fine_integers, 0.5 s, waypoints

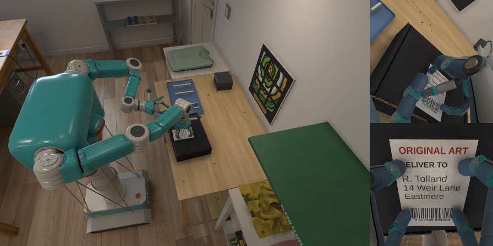R 544 35 78, 1 -1 -100, -69 -72 0, 72, tips 0 -42 123, 43 0 123, 0 43 123, -43 0 123. L 466 137 180, 94 1 -33, 33 5 94, 15, tips 0 15 123, 96 0 109, 0 -14 123, -93 0 111. Base. Camera 437 -665 1058, 10 61 -78, 99 -16 0
54448,3501,7764,29127,-11664,132,7182,0,-4213,12286,4324,0,12268,0,4310,12312,-4298,0,12311,46588,13665,18005,14032,14894,10133,1529,0,1455,12299,9592,0,10878,0,-1414,12278,-9303,0,11137,0,0,0

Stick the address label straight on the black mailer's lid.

54354,3360,7045,29527,-10393,-131,7241,0,-4270,12360,4172,0,12381,0,4351,12302,-4310,0,12331,46717,13665,17960,14045,14903,10123,1573,0,1472,12305,9583,0,10887,0,-1448,12293,-9637,0,10814,5,0,0
